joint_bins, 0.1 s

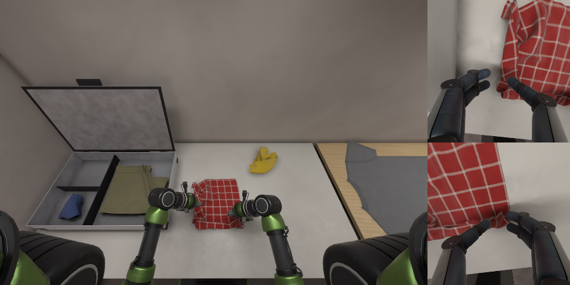R joints -8 -27 126 38 -87 104, 300 -123 68, 4 0 -100, -9 -100 0, 26, tips 0 -22 145, 12 21 147, -12 21 146. L joints -10 -24 128 37 -85 105, 339 112 92, 14 0 -99, 9 -100 1, 28, tips 0 23 145, 12 -22 146, -12 -22 147. Torso joints 683. Base. Head 0 52. Camera 105 0 882, 62 0 -79, 0 -100 0

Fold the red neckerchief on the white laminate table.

129 135 124 128 124 127 52 128 128 128 128 128 128 128 128 128 130 135 123 129 124 128 57 128 128 128 128 128 128 128 128 128 128 128 128 128 128 128
